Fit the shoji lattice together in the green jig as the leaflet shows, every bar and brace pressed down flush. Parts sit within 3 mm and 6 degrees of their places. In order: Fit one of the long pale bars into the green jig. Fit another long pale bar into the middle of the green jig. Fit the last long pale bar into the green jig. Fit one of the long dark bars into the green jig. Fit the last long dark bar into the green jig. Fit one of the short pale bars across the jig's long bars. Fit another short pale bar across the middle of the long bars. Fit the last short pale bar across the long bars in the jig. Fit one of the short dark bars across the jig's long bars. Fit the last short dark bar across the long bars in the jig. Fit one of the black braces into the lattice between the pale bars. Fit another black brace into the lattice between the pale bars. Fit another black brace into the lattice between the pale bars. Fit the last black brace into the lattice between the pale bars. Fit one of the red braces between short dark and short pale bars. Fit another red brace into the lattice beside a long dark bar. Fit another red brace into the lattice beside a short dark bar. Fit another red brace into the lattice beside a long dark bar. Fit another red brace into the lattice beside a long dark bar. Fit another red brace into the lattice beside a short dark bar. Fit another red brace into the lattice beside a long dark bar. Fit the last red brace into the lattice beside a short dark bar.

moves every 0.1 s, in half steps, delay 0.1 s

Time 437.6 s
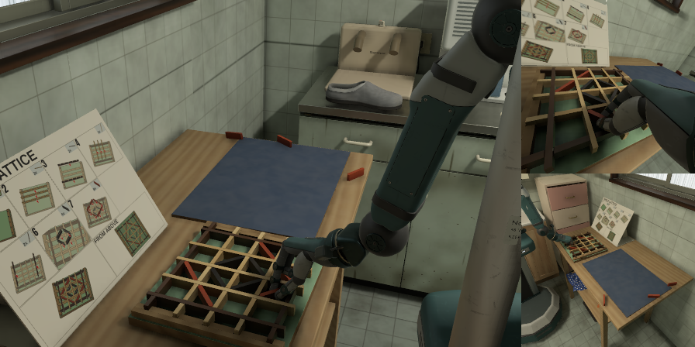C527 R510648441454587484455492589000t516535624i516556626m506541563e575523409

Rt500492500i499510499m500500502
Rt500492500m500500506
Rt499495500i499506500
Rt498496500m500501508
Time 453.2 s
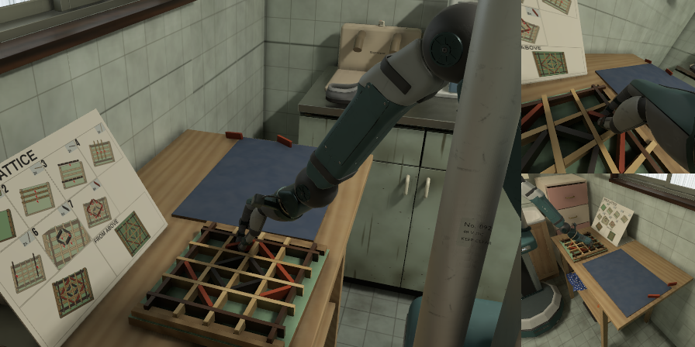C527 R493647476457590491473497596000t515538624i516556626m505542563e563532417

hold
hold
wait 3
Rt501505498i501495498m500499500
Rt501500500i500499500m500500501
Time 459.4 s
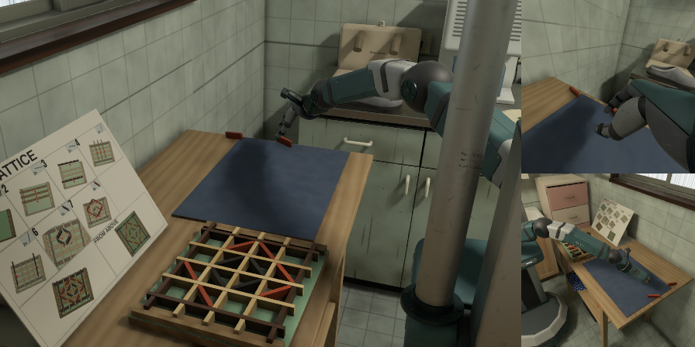C527 R518638607447584513514493599015t515526625i515568626m506544574e582569499

B535500500
B523500500
hold
hold
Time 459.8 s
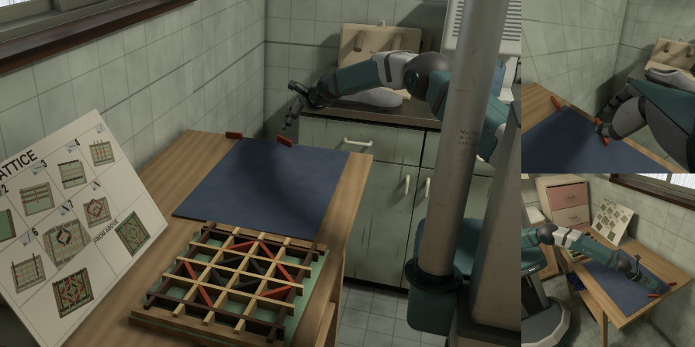C527 R521638620447584513514493599015t515526625i515568626m506544574e585569509

hold
hold
hold
hold
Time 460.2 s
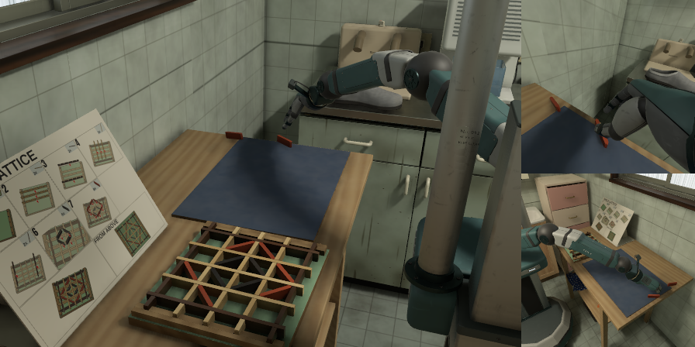C527 R521637620447584513514493599015t515526625i515568626m506544574e585569509

hold
hold
hold
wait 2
R502514501
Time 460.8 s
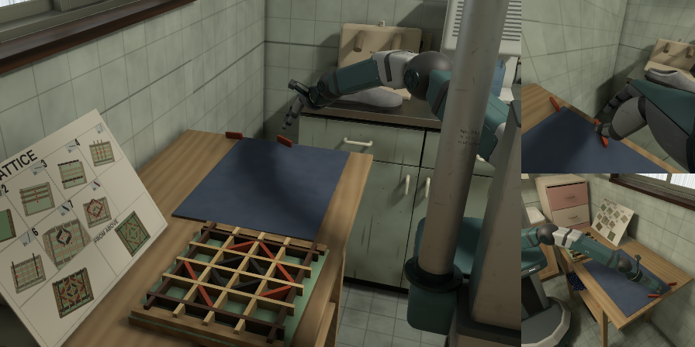C527 R521637619447584513514493599015t515526625i515568626m506544574e585569509

R500528503
R499540504
R499544504
R500540503
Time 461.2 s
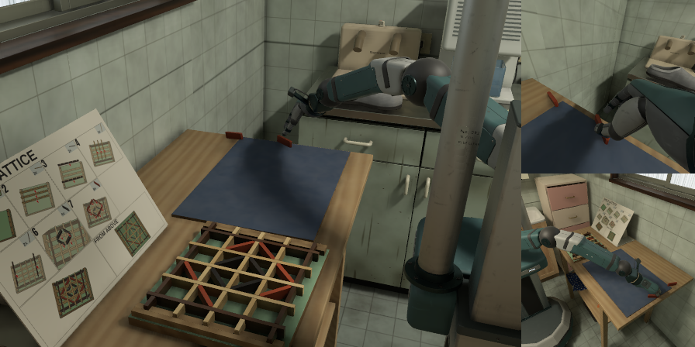C527 R521644620447584513514493599015t515526625i515568626m506544574e585573510

R502532501
R502520501
R501514498
hold
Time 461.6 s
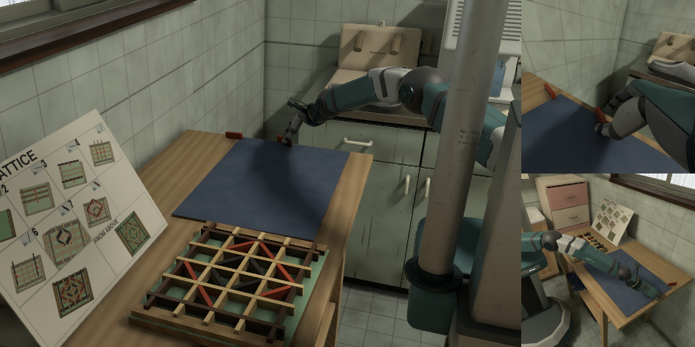C527 R521651620447584513514493599015t515526625i515568626m506544574e584578511

R500500500
hold
hold
Rt501506500i500494500
hold
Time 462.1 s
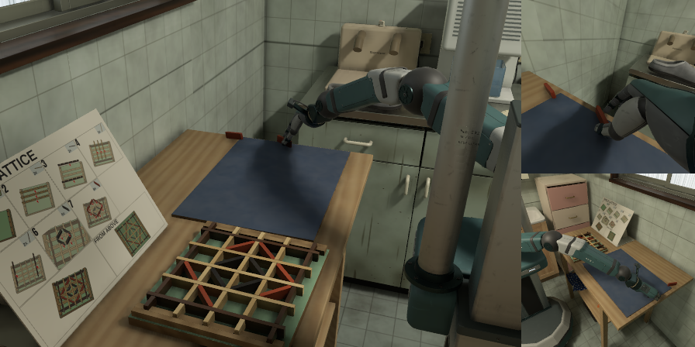C527 R521651620447584513514493599015t515526625i515568626m506544574e584578511

Rt500506500i500494500
Rt500505500i501494500
Rt500505500i501494500
Rt500505500i501494500
